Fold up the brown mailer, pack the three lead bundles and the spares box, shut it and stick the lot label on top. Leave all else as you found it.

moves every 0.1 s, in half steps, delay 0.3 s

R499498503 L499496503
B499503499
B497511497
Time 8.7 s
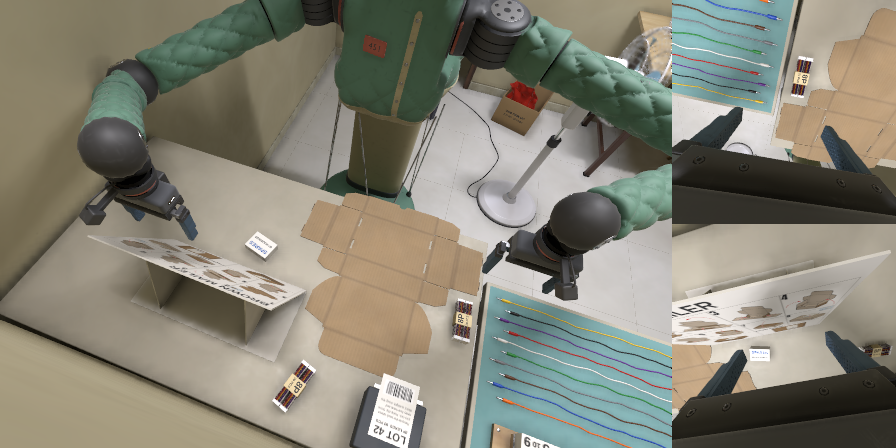C557 R423655344500600500406500533110e377650450 L599663325500600500406500533110e709624386

B494522493
B491532489
B489542486
B487549485
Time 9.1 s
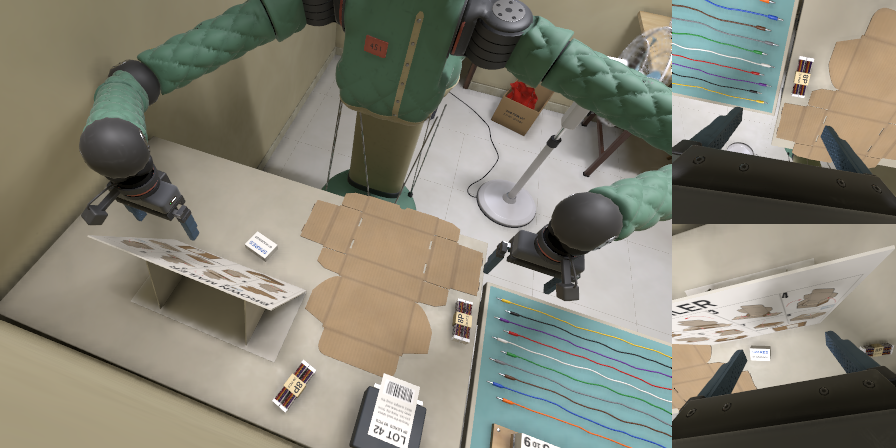C557 R426655346500600500406500535110e381650451 L602662324500600500406500535110e713624384

B486554483
B485556482
B485557482
B486556483
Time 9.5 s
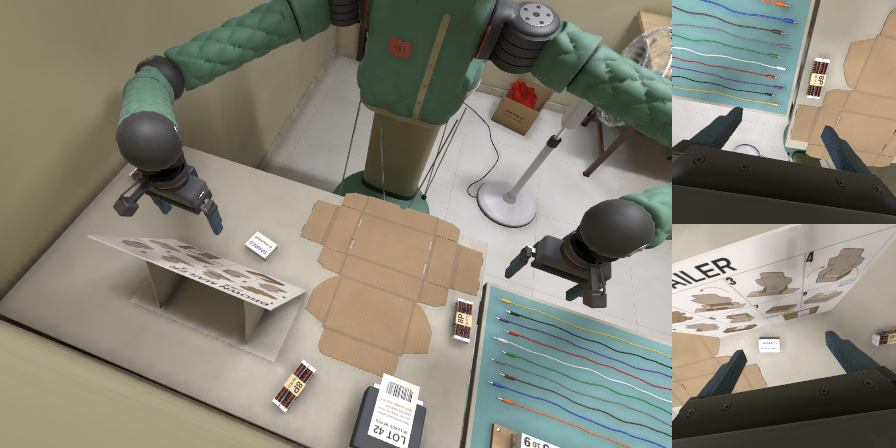C557 R441654350500600500408500539110e398650457 L616663320500600500408500539110e727624376

B487550484
B489543486
B491533490
B494524492
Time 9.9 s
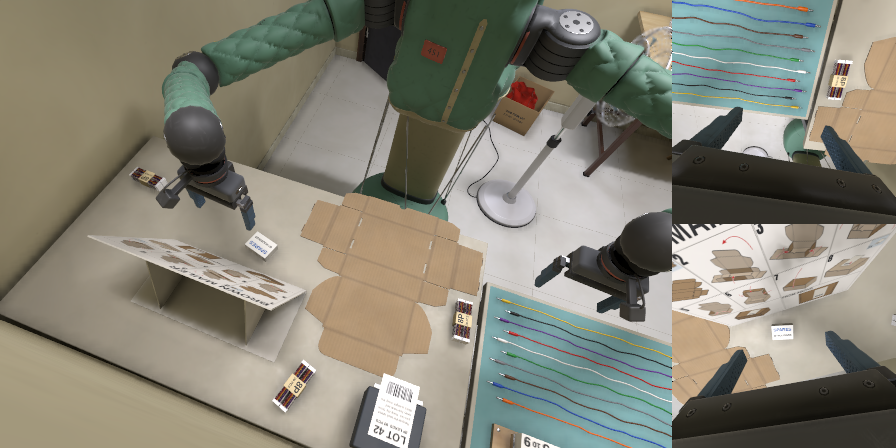C557 R456654353500600500410499543110e419650463 L629663315500600500410499543110e743624365

B496512496
hold
hold
hold
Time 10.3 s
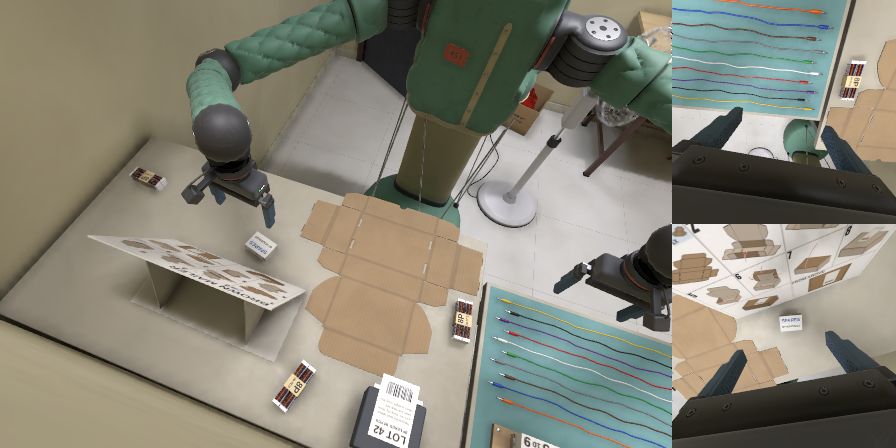C557 R461654354500600500411500545110e428650466 L634663313500600500411500545110e749624359

hold
hold
hold
hold
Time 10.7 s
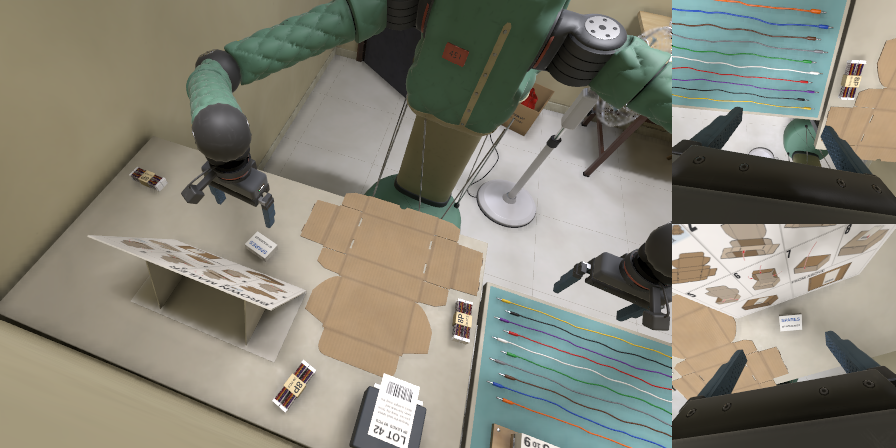C557 R461655354500600500411500545110e429650465 L634663313500600500411500545110e750624360

hold
hold
R499492503e504496489 L499490503e490498491
R501482502e504486489 L501482502e490488491
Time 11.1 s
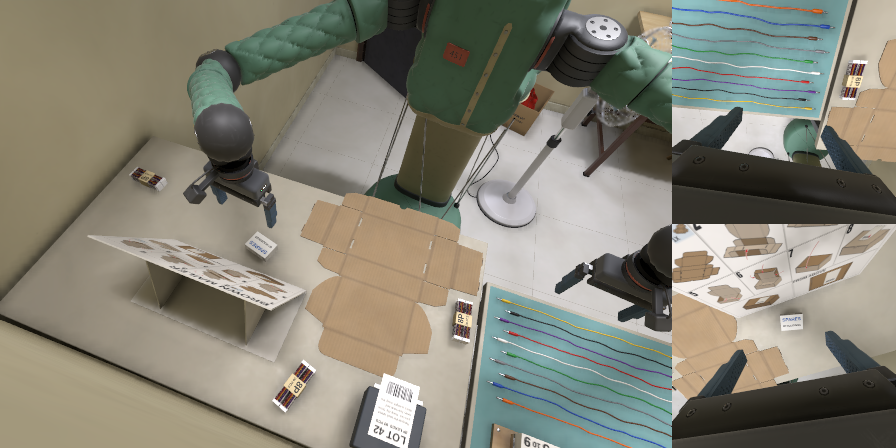C557 R461655354500600500411500545110e429650465 L634663313500600500411500545110e750624360

R502470504e505476491 L501470502e490478491
R500460504e505466491 L500462504e490468491
R500452504e505460491 L500452504e490460491
R499448503e506456489 L499446503e489458490
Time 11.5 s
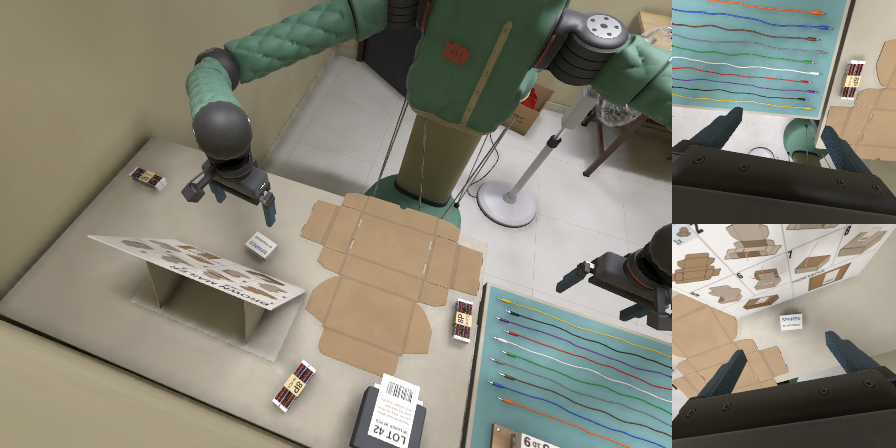C557 R462651354500600500411500545110e429647465 L634659313500600500411500545110e750621360

R499440503e505450487 L499436503e489454490
R499442503e505450487 L499440503e489454490
R499448503e504454489 L499448503e490456491
R499454503e504458489 L499454503e489460490
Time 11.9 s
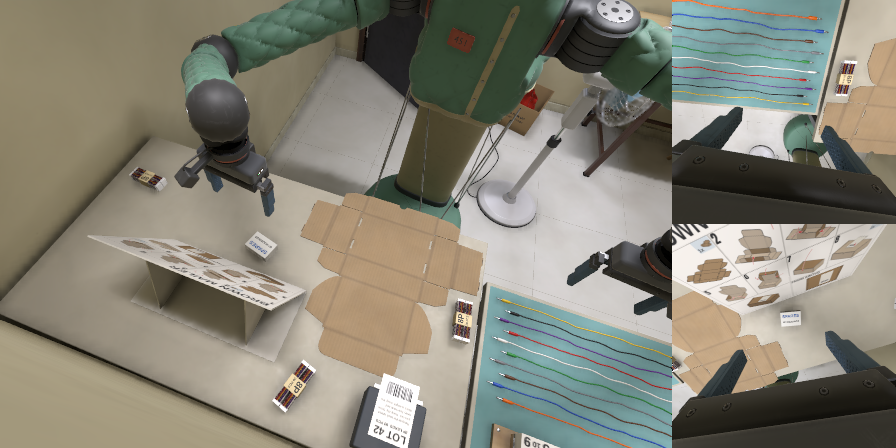C557 R461641354500600500411500545110e429637465 L634649313500600500411500545110e750612360

R499456503e504460489 L499454503e489462490
R500458504e504462489 L499456503e490464491
R500464504e505468491 L500462504e490468491
R499460503e505466491 L500460504e490468491
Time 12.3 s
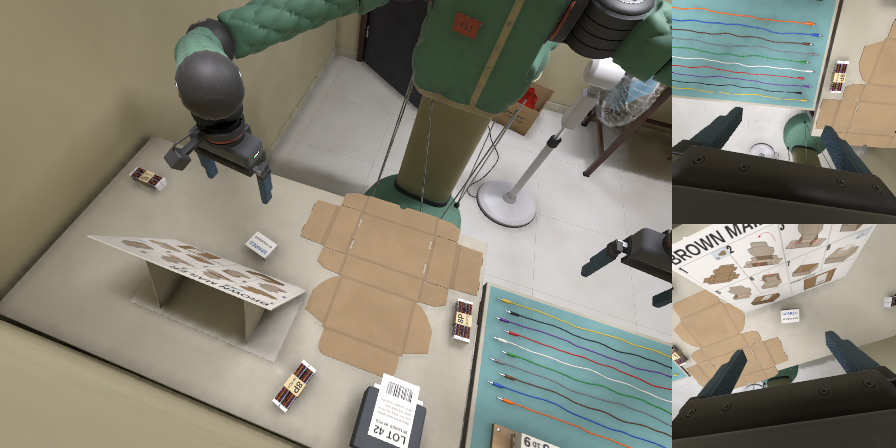C557 R461631354500600500411500545110e429628465 L634639313500600500411500545110e750602360

R499456503e506462489 L500456504e489464490
R499454503e504460489 L499454503e489462490
R500460504e504464489 L499460503e489466490
R500462504e504466489 L499460503e489470490
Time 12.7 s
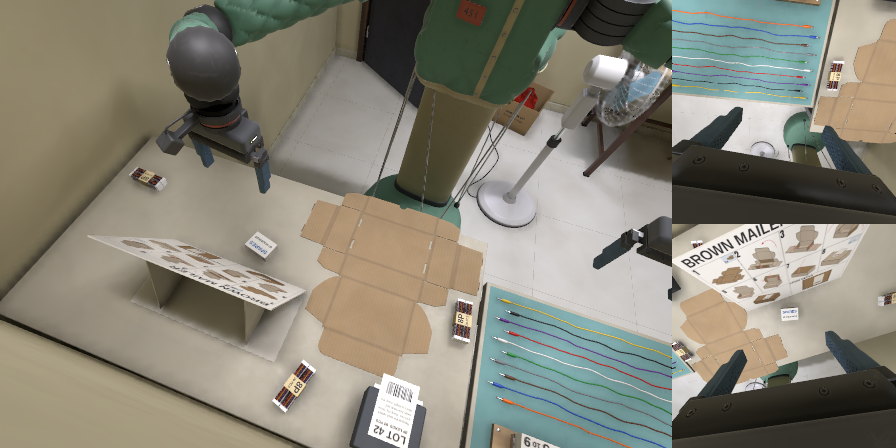C557 R461623354500600500411500545110e429620465 L634631313500600500411500545110e750594360

R499464503e506470489 L499464503e489472490
R499462503e506468489 L499462503e489468490
R499462503e507466491 L500460504e489468490
R500456504e505460491 L500452504e489462490
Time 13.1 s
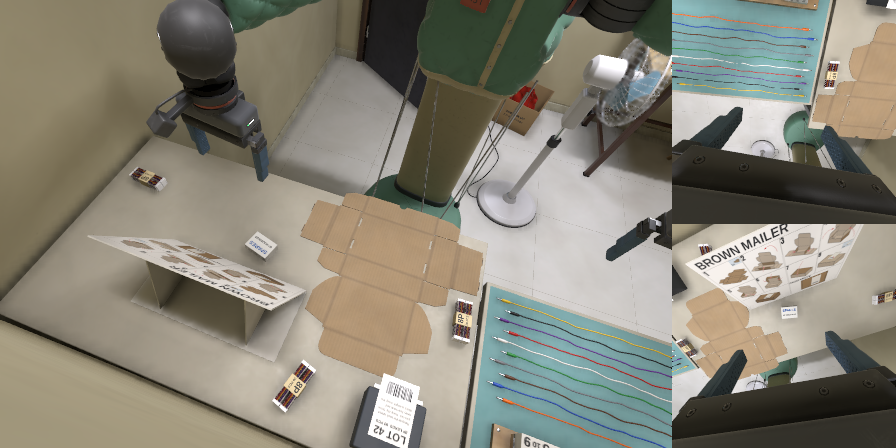C557 R462616354500600500411500545110e429612465 L634624313500600500411500545110e750587360

R500454504e504458489 L498452505e489460490
R500460504e504464489 L499460503e489464490
R499462503e506468489 L499462503e487470490
R499458503e506462489 L499458503e487466490
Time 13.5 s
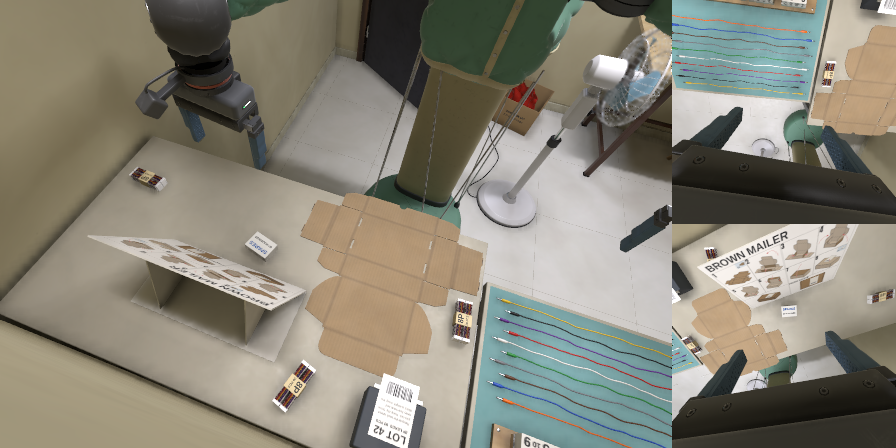C557 R462607354500600500411500545110e429604465 L634615313500600500411500545110e750578360

R499452503e506456489 L499452503e487460490
R500454504e505456491 L499454503e489458490
R500460504e505460491 L500458504e489458490
R498472505e505468491 L500468504e489468490
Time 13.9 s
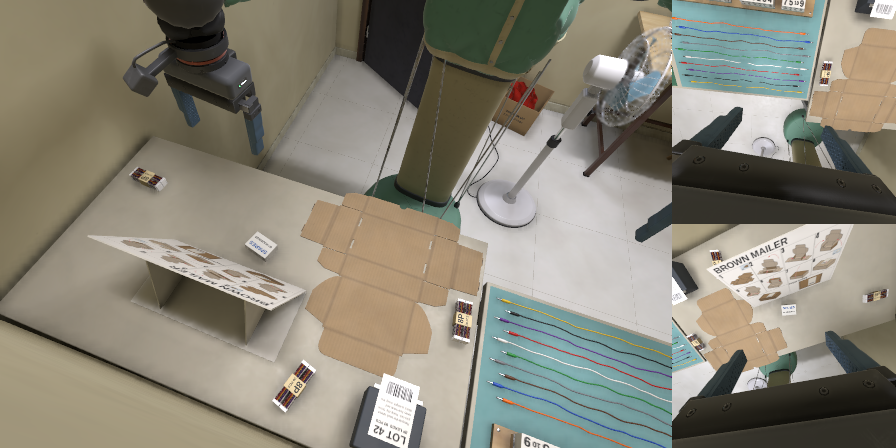C557 R462598354500600500411500545110e429596465 L634606313500600500411500545110e750570360

R497482503e504480489 L499480503e488484492
Re506496489
hold
hold
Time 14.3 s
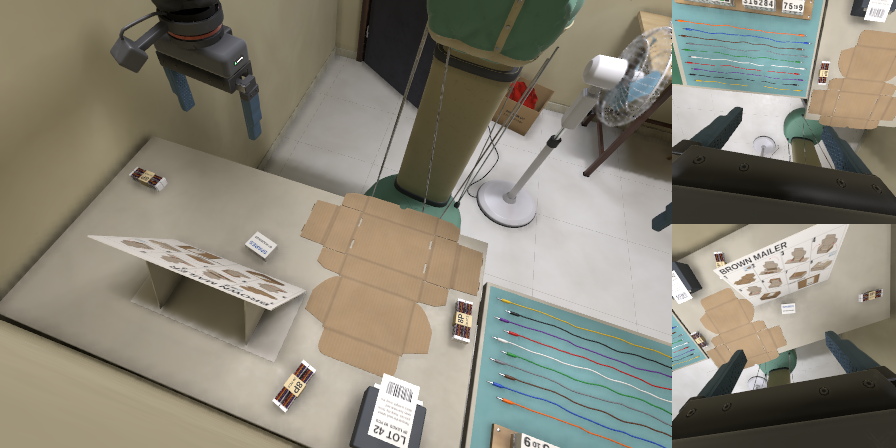C557 R461593354500600500411500545110e429588466 L634601313500600500411500545110e751563360

L500494504
hold
R508504503498500501496e504500489
R531536491491498504500e496484500
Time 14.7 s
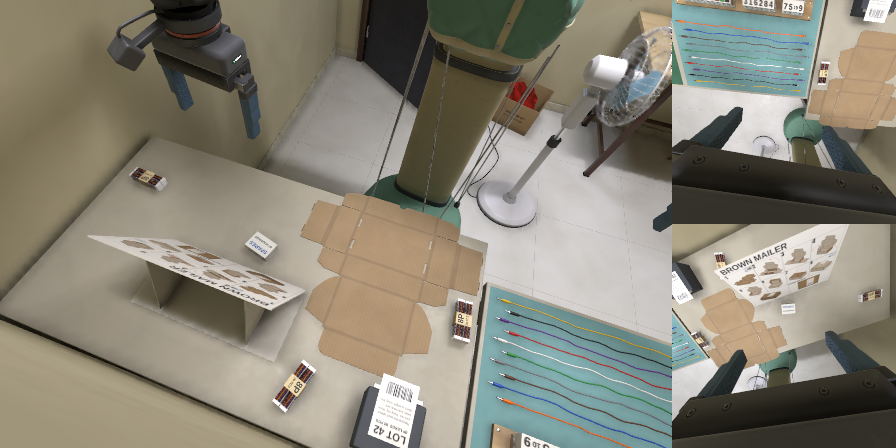C557 R461593354500600500411500545110e429589466 L634602313500600500411500545110e750562360

R556570478485496506492e491470504 L490502502500504500500
R568586475482496508500e494472501 L455528498500516500500
R570588474481496506496e504498489 L419556494500530500500
R571590472481496506500 L398572492503536501500
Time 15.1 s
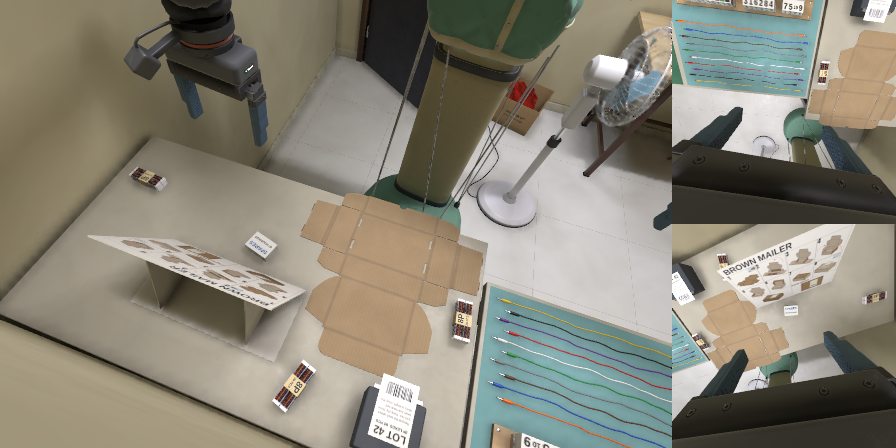C557 R469603351497600494410500544102e427585467 L633602313500600500412500547110e750563360

R570592470481496506496 L397574492503538501500
R571590472481496506500 L397572494501538502500
R570584476481498506495 L402570495498536501500
R575584476480496509500 L402570495500538500500e402536449
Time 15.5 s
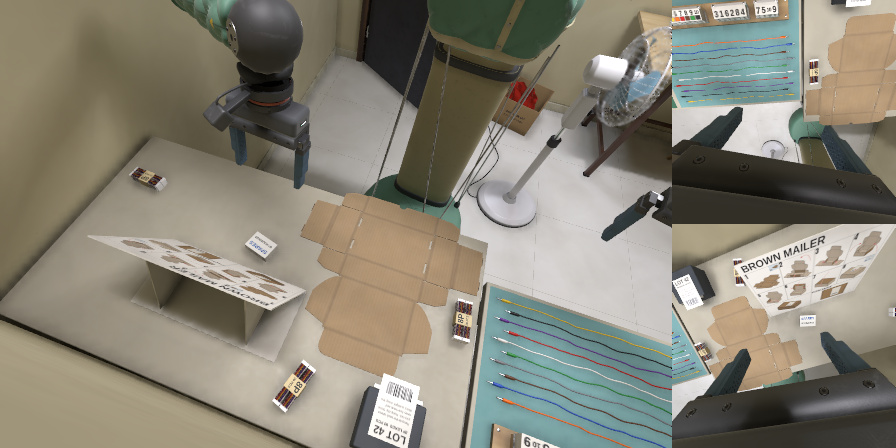C557 R482620345492598482409500541094e429589466 L615615311500600502424498565110e735569349

R570582476480496509496 L404566496501538502500
R572584475481496506500e536554467 L404566494501536502500
R571586474481496506496e538554468 L401570493501536502500
R571584472482496508500e542556467 L400570491500536500500
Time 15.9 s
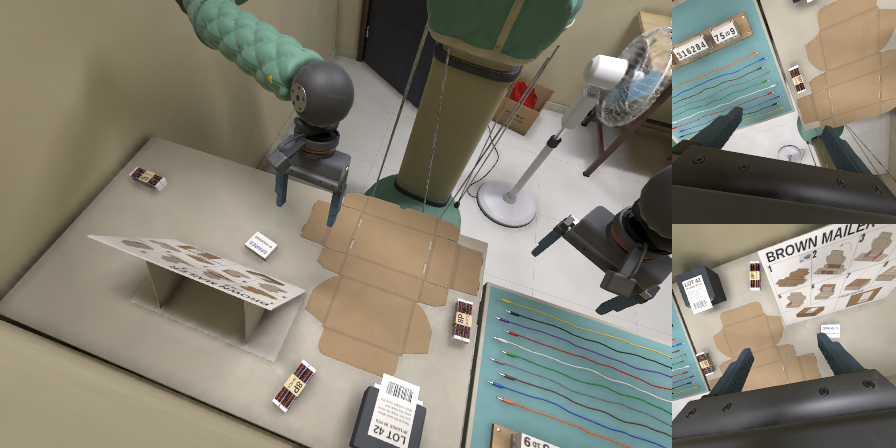C557 R499640339487594468408501539085e434600461 L592633308500600503447497585110e718576339

R570586474482496508496e545560468 L401570493501538502500
R570586474482496508500e547562469 L401572493499538503500
R572586475481496506496e553564471 L401570493499538503497
R570580474481496506500e553562473 L401568493501536502500
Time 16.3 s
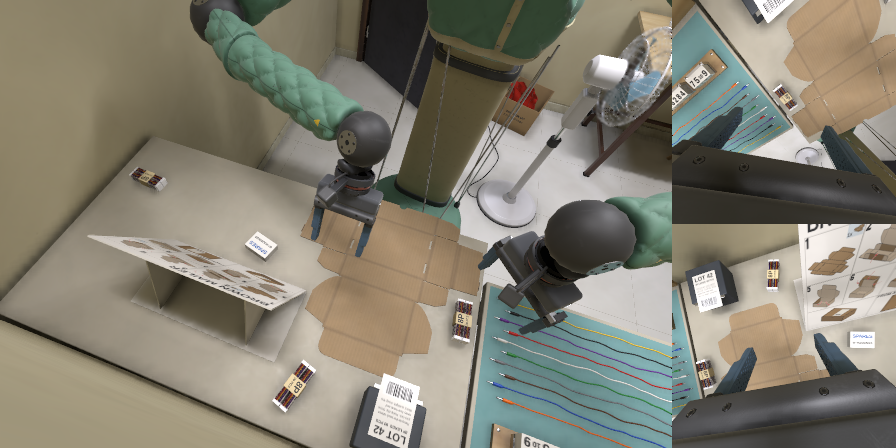C557 R513659332483588456407500536077e442611456 L572648306500600504472496596110e698584333

R568586477482496508497e556562474 L401570493500536500500
R558590479483498507500e556560478 L401570493500536500500
R547594484485498505500e553558486 L401570493499538503496
R526602491e542552497 L405570491499536503500
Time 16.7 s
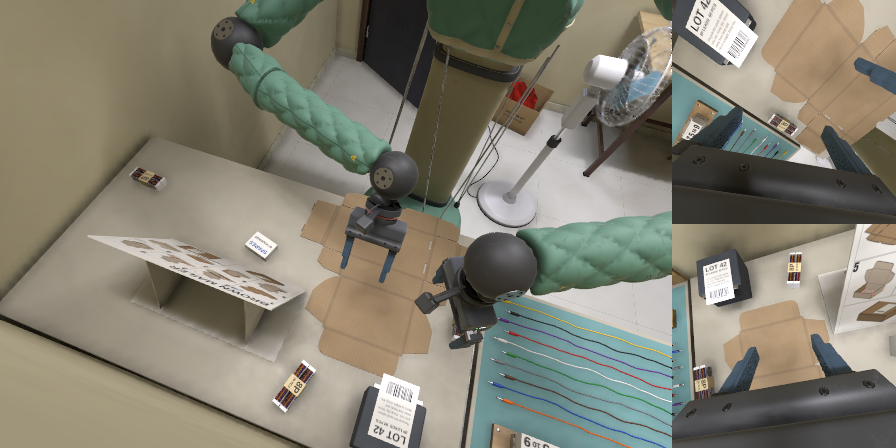C557 R528677327480581445406500534070e452624451 L551663304501600505498495600110e677591330

R511600500e535544500 L407570492501536502500
R502562504 L417574494501532502500
R500520504 L435584495498526501500
L462594497498514501500
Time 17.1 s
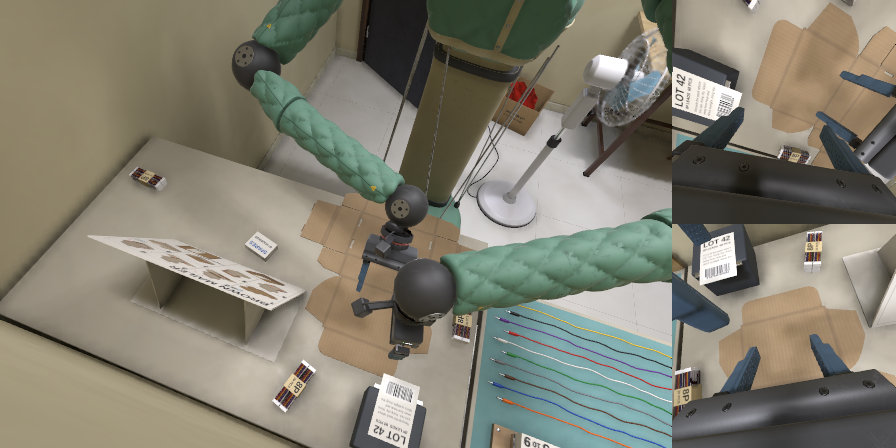C557 R533698325479578441406500533070e460634450 L531679302502600506524494597106e654598331

L483598501
L500564500e465534520
L504524498
L502498499
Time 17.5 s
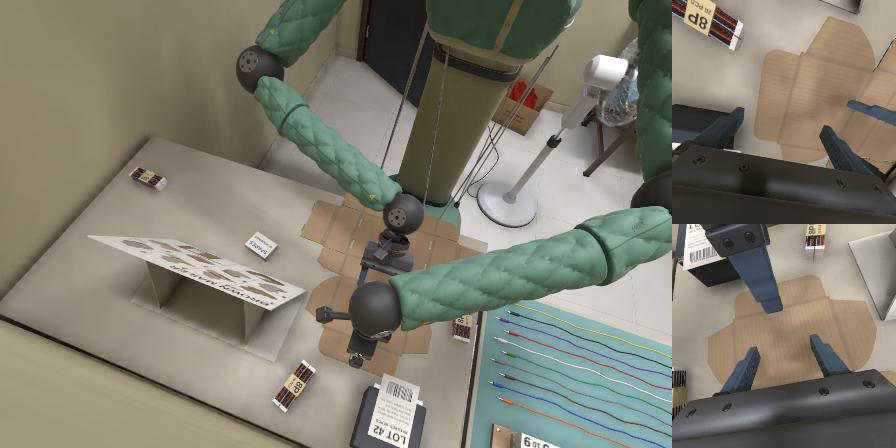C557 R533699325480578440406501533070e461635450 L524699301502600506533494594106e640608336

hold
hold
hold
hold
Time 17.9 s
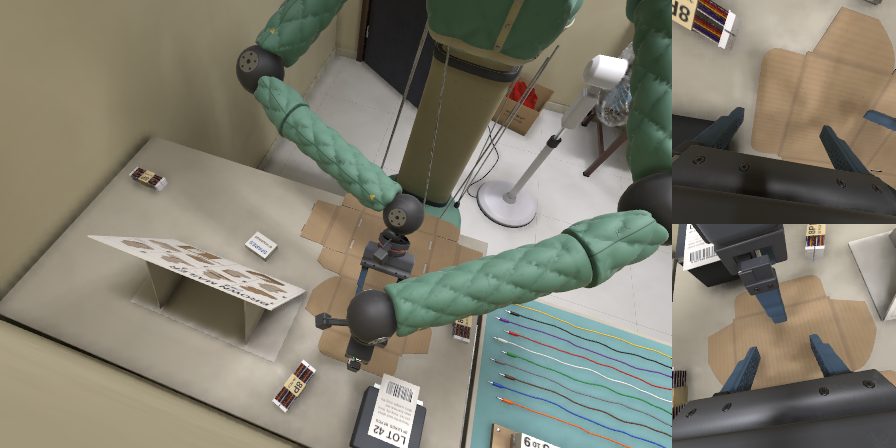C557 R533699325479578440406500533070e461635451 L524700301502600505533494594106e639609336

hold
R503496501 L503494503
R503494503
hold
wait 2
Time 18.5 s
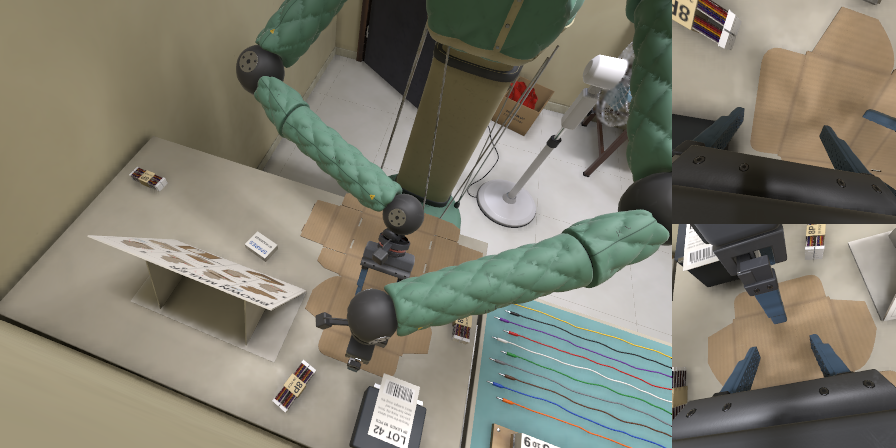C557 R533699325479578440406500533070e461635450 L524700301502600505533494594106e640608336

R503522501 L504516505
R503542501 L507536506
R503546503 L504542505
R503536501 L501530502
R502526499e513506490 L502514504
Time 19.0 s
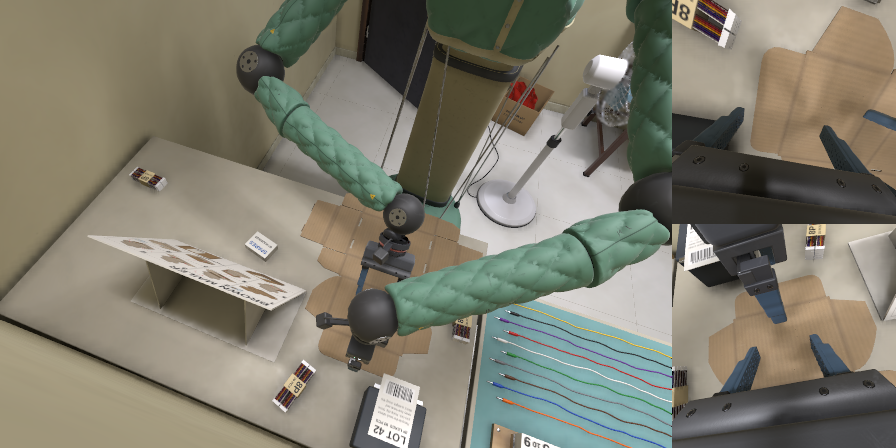C557 R533703325479578441406500533070e463638451 L525704302502600506533494594106e640610337

R500518500
R500506500 L503496501
hold
hold
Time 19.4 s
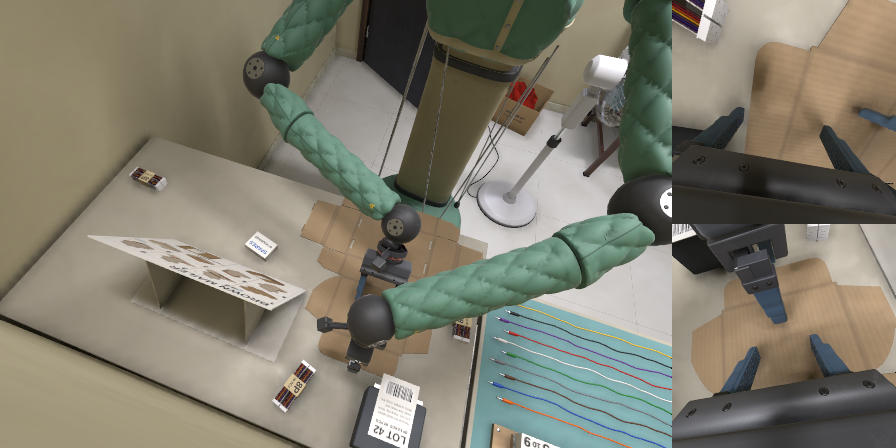C557 R533709324479578440406500533070e464639451 L525708302502600506533494594106e639613338

hold
L500508500
R503506501 L500516500
L502514506
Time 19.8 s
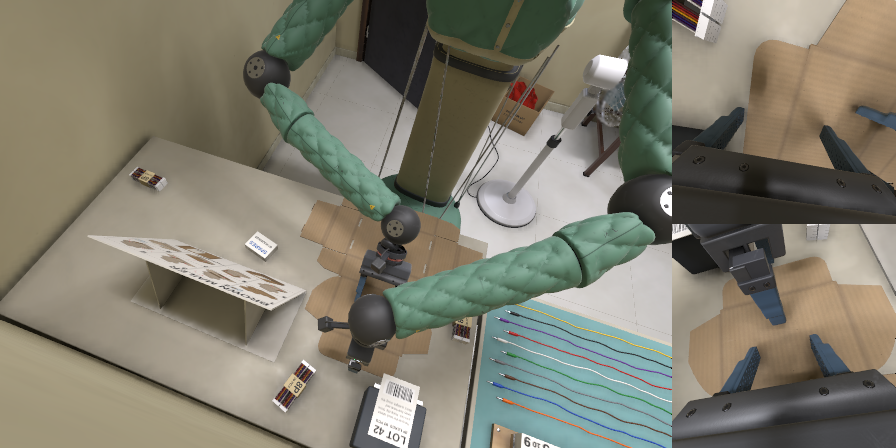C557 R533709324479577440406500533070e464639451 L525708302502600505533494594106e639613338

R502506499 L505504511
R501506497 L506504515
R500506496 L507502517
R500506496 L506498513
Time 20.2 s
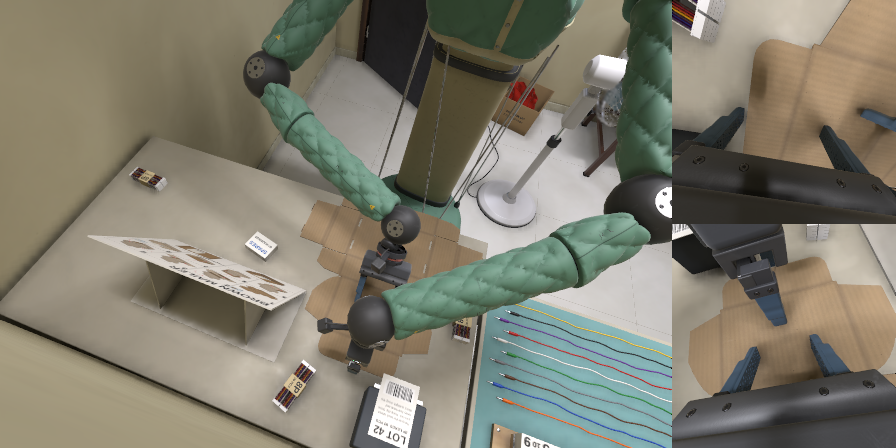C557 R533709324479577440406500533070e464639451 L525710302501600504533495594107e638614339

L503494512
L503488512
R499506498 L503482512
L503480512e487492499
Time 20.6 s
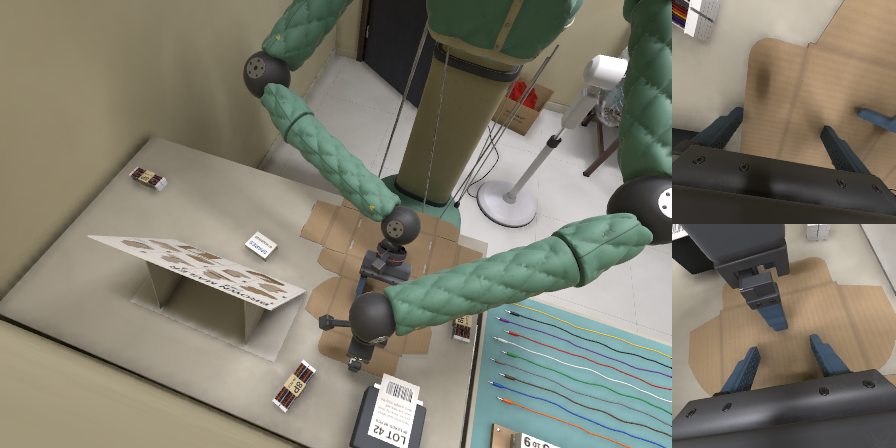C557 R533709324479578441406500533070e465639450 L526710303501600504533496594108e640614339

L503480512
L504480514
R499506498 L504482514
L504482514
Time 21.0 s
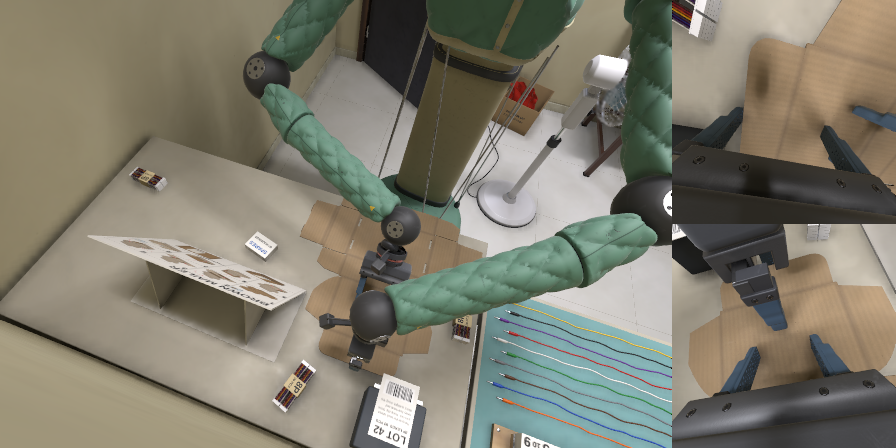C557 R533709324479578441406500533070e464639451 L526707303501600504533496594107e641612337

L503486512
R501506502 L496492495
R502506506 L491502480
L493524483
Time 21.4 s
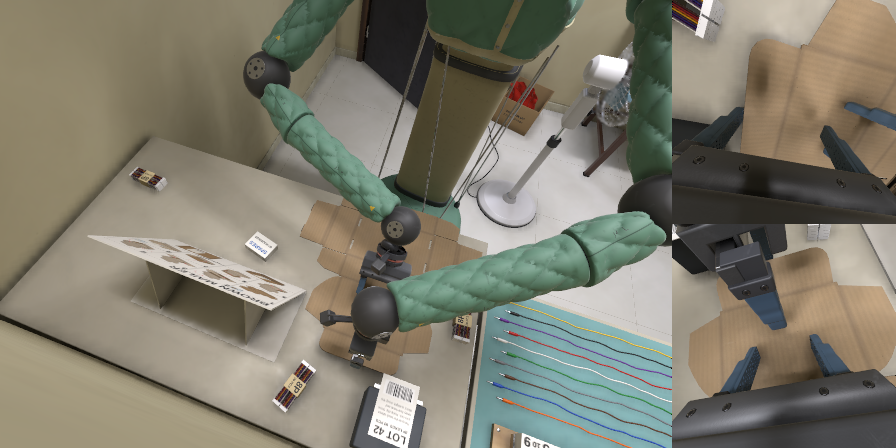C557 R533709324479578441406500533070e464639451 L526704304501600504533495594107e642611337

L499542498
L503532512
R502506504 L506508513
L506498513
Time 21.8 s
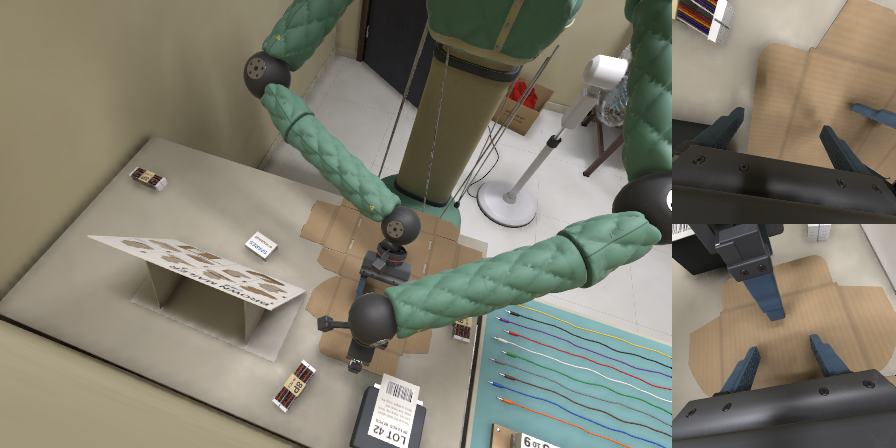C557 R533709324479577440406500533070e465640451 L525708301502600506533494594106e638613339

R501506502 L505492511
L504484509
L504476509
L506470513
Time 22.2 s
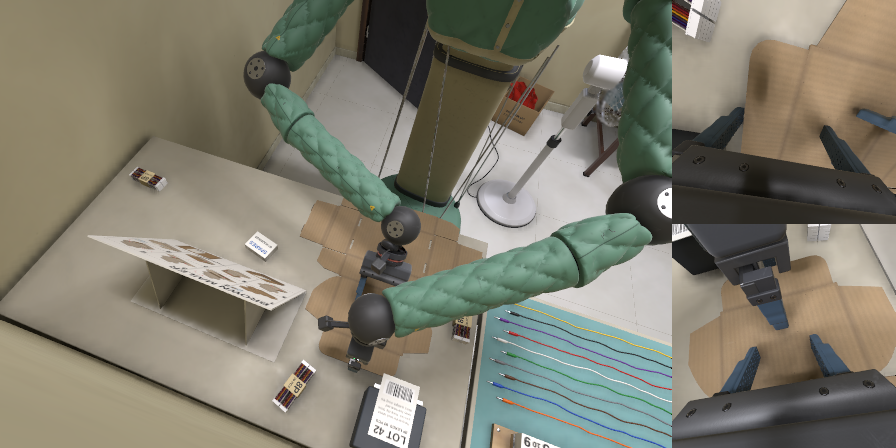C557 R533709324479577440406500533070e465640451 L525710303501600505533495594107e639614339

L505466515502500499484e497488497
L505462515e496486495
R499506503 L504462514500500500460e496488495
R501506502 L503470512500502500466
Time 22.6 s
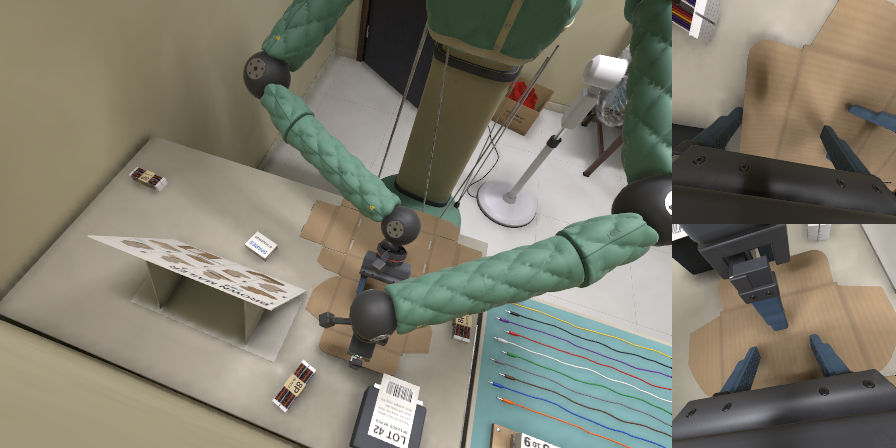C557 R533709324479577440406500533070e464640451 L526705304502600505533495594107e642612337

R501506502 L502482510498502501470
L500492504
L500504504496500502487
L500520504
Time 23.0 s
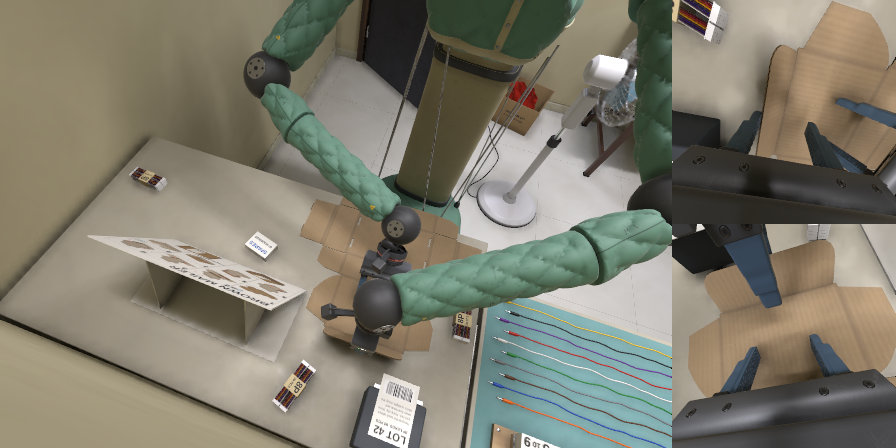C557 R533709324479577440406500533070e465640451 L526699305501600504533496594049e644608336

L502534506498500501492
L502544506498500501500
L502544506497500499488
L500534504
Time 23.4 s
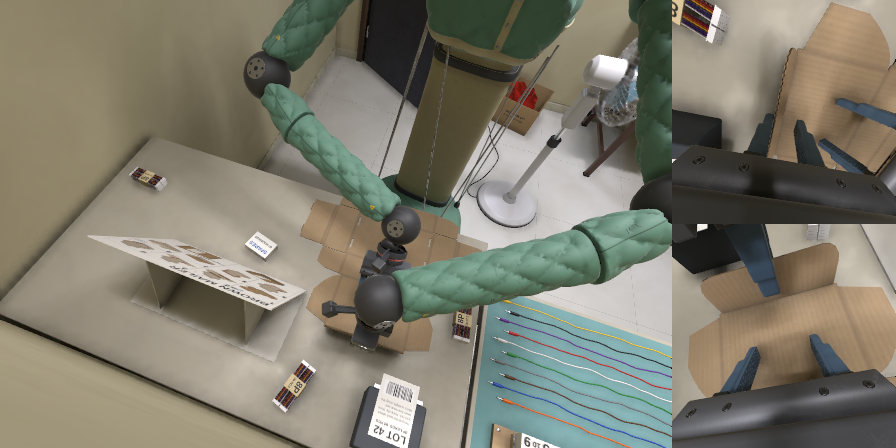C557 R533709324479577440406500533070e465640451 L526703305500600501533499594023e644610336

L499516498500500500489
L498504496
L499504494
R502506504 L499504494498502501500
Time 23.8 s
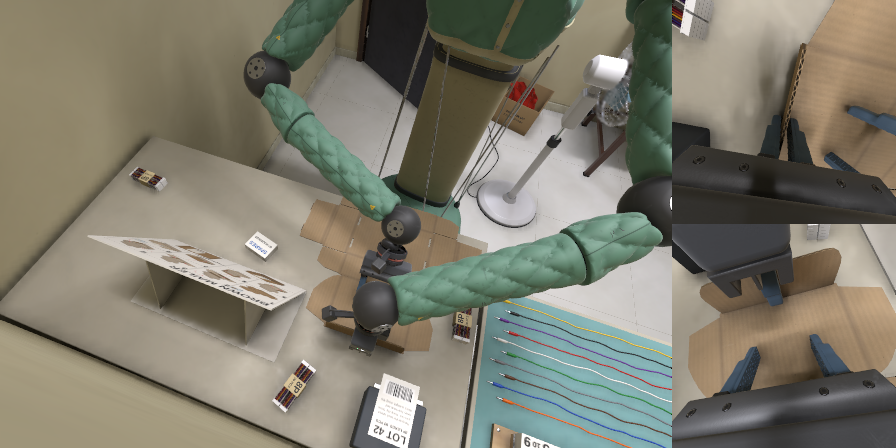C557 R533709324479577440406500533070e465640451 L526709305500600500533500594003e642614338

hold
hold
R505488511502498499500 L503502497496500502500
R508472523502496499500 L506498498496498502500
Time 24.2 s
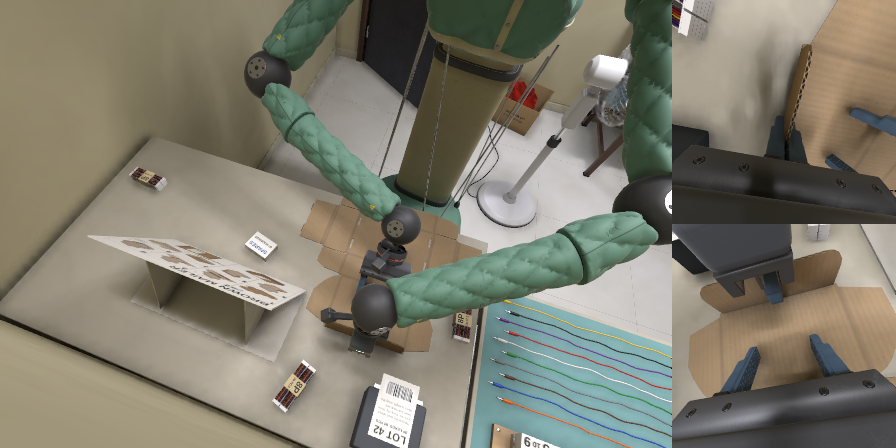C557 R533709324479577440406500533070e465640451 L526709305500600502533498594002e641614338

R518470551e482494519
R528482584e482504534
R537492606e484514544
R538494608e488518547
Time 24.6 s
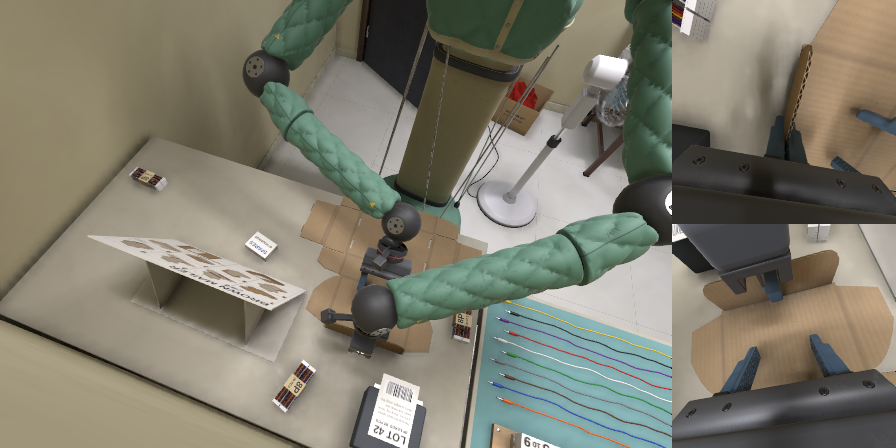C557 R534706327480578440405500532070e462639453 L526709305500600501532499595002e642614338

R536496609e490518548
R535498607e492518547
R536498604e493518544
R535500600e497518543
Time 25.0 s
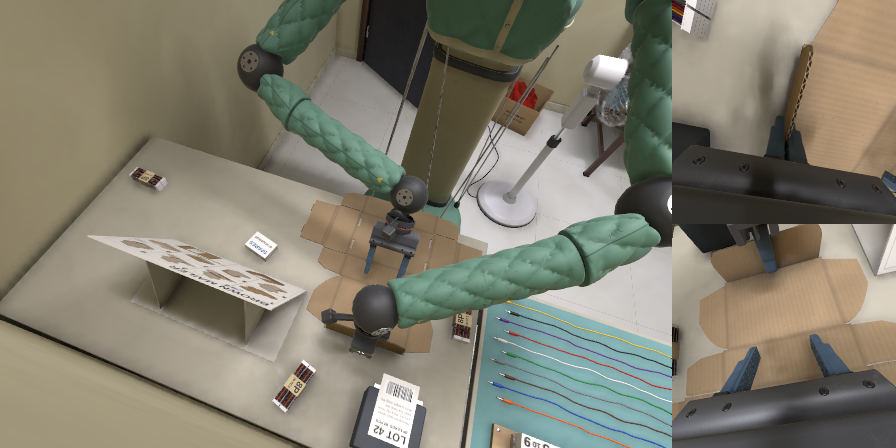C557 R541704348480578440405501532070e458642464 L527709305500600501532499595002e643614338

R523508568e501514528
R514518538
R506524513
R503526503
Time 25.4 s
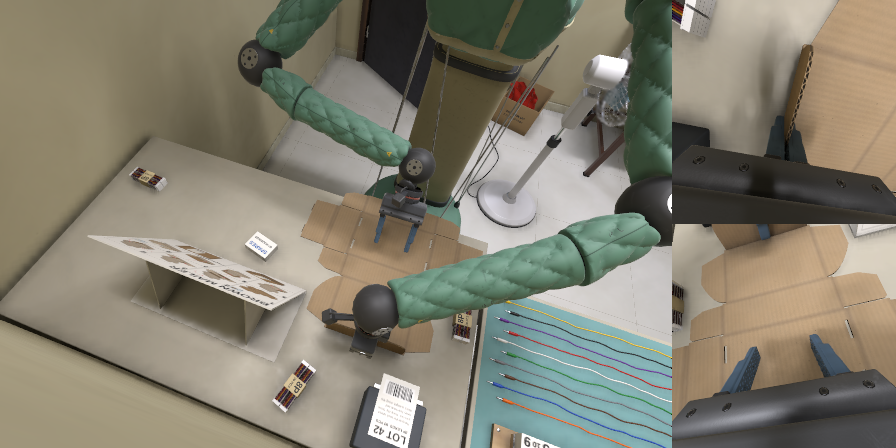C557 R548705370480578440405500532070e457646474 L526709305500600501532499595002e642614338

R502516499
L503494501
L500480500e488492498
L500460500e492482492
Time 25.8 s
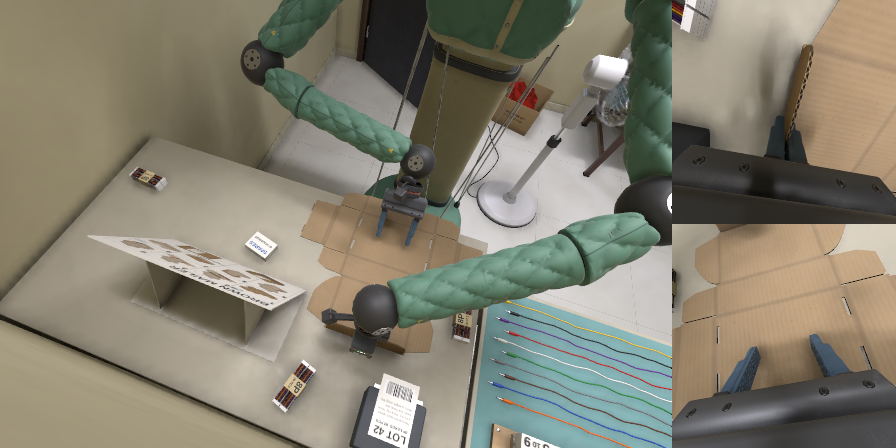C557 R549709371480577440405500532070e458648475 L526709305500600501532499595002e642614338

L501444502
L502436506
L506426513
L509416520
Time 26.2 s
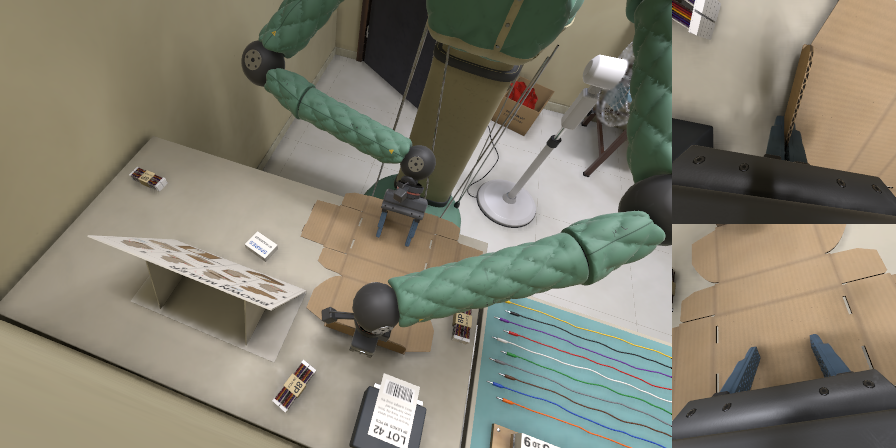C557 R549709371480577440405500532070e458648475 L526703305500600501532499595002e644610336

L511410530e520464485
L514406542e524462485
L519404553e529462485
L521410563
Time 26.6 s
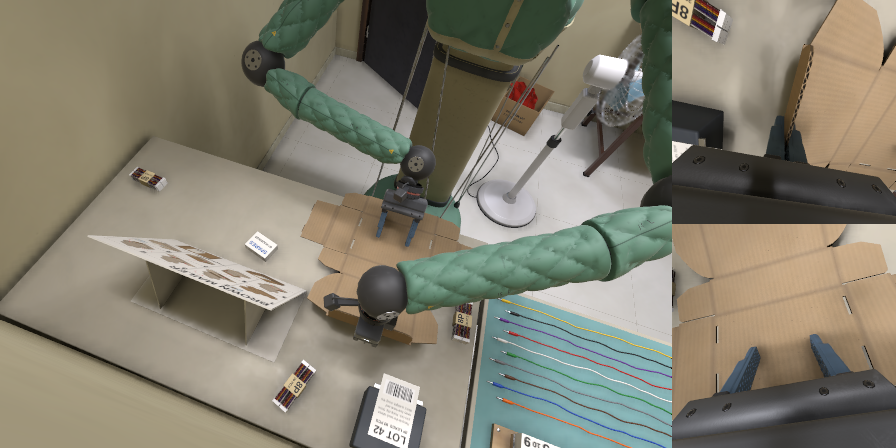C557 R549709371480577440405500532070e458648475 L528688309500600500532499595002e649604333

L525416572
L526426580
L528438586
L529446592
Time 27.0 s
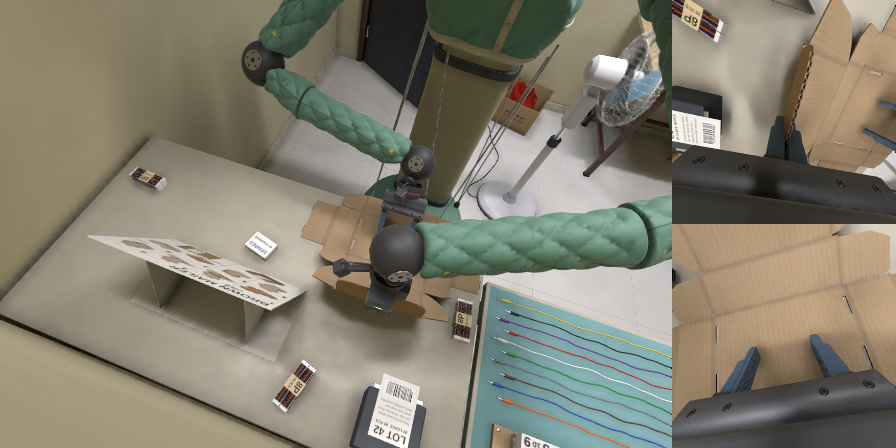C557 R549709371480577440405500532070e458648475 L531672319500600500532500595002e657596330

L531454598e519492498
L533464601e517496499
L534478605e516504502
L534490605
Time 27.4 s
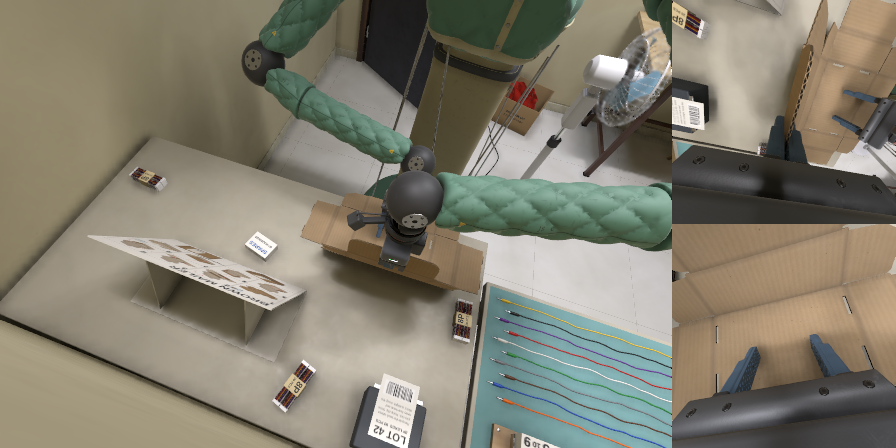C557 R549709371480577440405500532070e458648475 L537661336500600499532501595002e664594330

L533500601499500503500
L532510599494500502500
L529518592493500503500
L527524582491502504500
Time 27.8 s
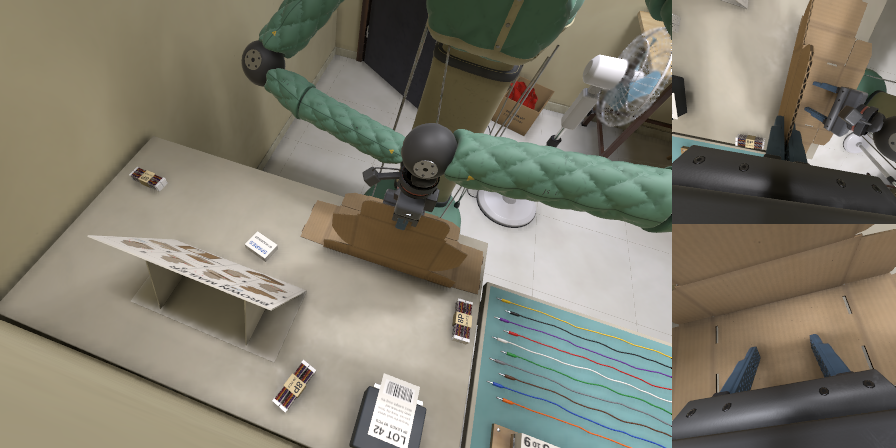C557 R549709371480577440405500532070e458648475 L544658357500600499532501595002e667595330

L523528573491502504500
L520526561491502504500e497524508
L513518540e495512504
hold
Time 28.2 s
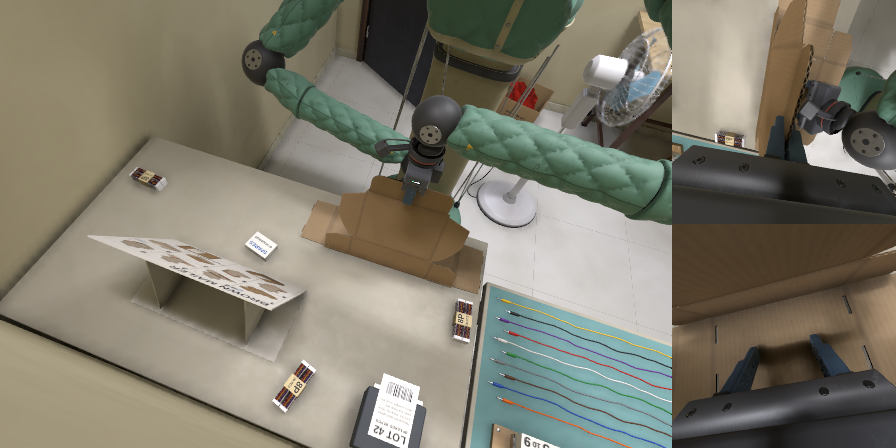C557 R549709371480577440405500532070e458648475 L550663374497600491531509594002e667601332

hold
L498494496503500501510
L490482472508500499506
L479466442512500497519
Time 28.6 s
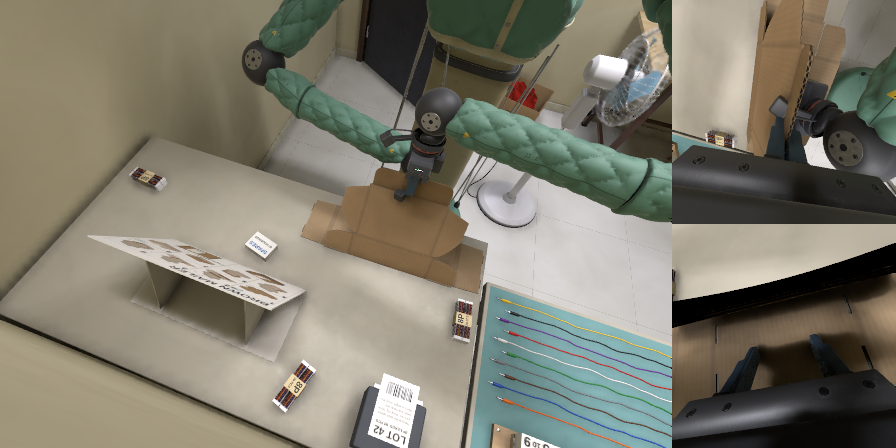C557 R549709372480577440405500532070e458648475 L552666380496599488532513594002e667603333

L474460420514500496500
L474458420514500496511
L474454424511500495500
L475446426507500497500
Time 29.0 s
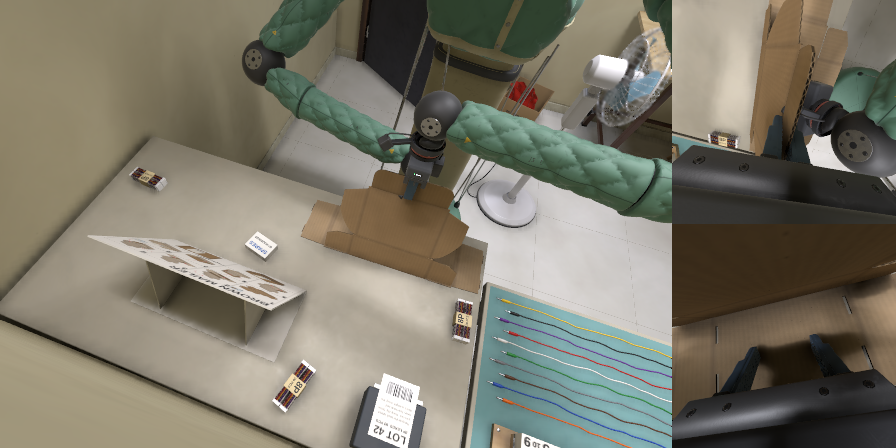C557 R549709372480577440405500532070e458648475 L549662372497600493532507595022e668599331

L475444428e484464489
L476448425e484464489
L474454420e479470492
L476462423e478478494
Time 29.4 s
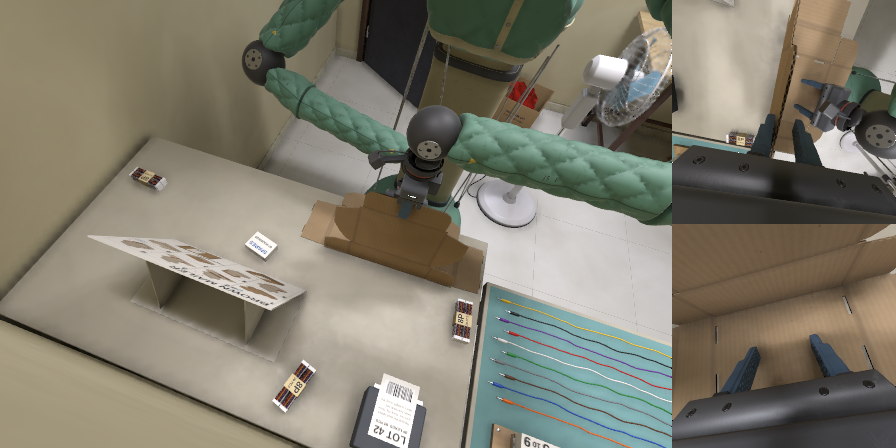C557 R549709372480578440405500532070e458648475 L544653356500600500532500595026e666592329

L483474451
hold
hold
hold
